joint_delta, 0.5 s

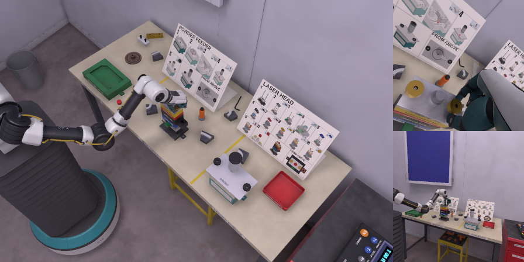R joints 49 22 81 18 -92 2, 613 -401 225, 0 0 -100, 99 -13 0, 13, tips 16 28 125, 15 68 126, 7 44 70, -10 42 62, -21 41 55. Torso joints 390. Base. Camera 12 -1171 1503, 38 40 -84, 73 -69 0

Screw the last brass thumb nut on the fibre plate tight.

R500500499500500500490t483508499i516493499m500500500r500500500l500500500 B500500500
